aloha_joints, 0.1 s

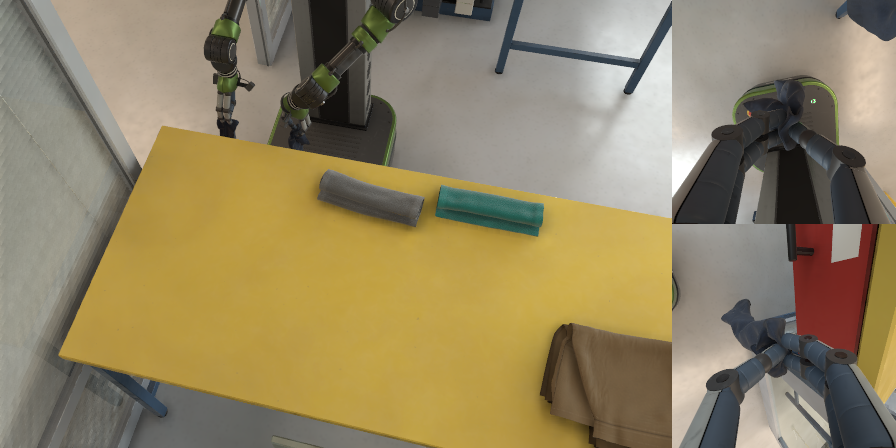R joints 2 -26 105 0 -83 -1, 345 -226 748, 57 0 -82, 82 -1 57, 0, tips 0 -7 145, 12 6 147, -12 6 147. L joints -41 -8 71 46 -54 90, 269 -31 644, 0 0 -100, -29 -96 0, 0, tips 0 11 146, 12 -5 147, -12 -5 147. Torso joints 689. Base. Camera 1448 435 2328, -45 -14 -88, -23 97 -3
[-0.723, -0.132, 1.241, 0.802, -0.950, 1.566, 0.00, 0.000, 0.011, 0.146, 0.012, -0.005, 0.147, -0.012, -0.005, 0.147, 0.028, -0.460, 1.826, 0.001, -1.454, -0.020, 0.00, 0.000, -0.007, 0.145, 0.012, 0.006, 0.147, -0.012, 0.006, 0.147, 0.689, 0.000, 0.000, 0.000]

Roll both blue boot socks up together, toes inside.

[-0.722, -0.126, 1.227, 0.806, -0.944, 1.558, 0.00, 0.000, -0.007, 0.137, 0.012, 0.008, 0.140, -0.012, 0.008, 0.141, 0.028, -0.459, 1.817, 0.001, -1.445, -0.020, 0.00, 0.000, 0.009, 0.137, 0.012, -0.008, 0.141, -0.012, -0.006, 0.141, 0.714, 0.000, 0.000, 0.000]
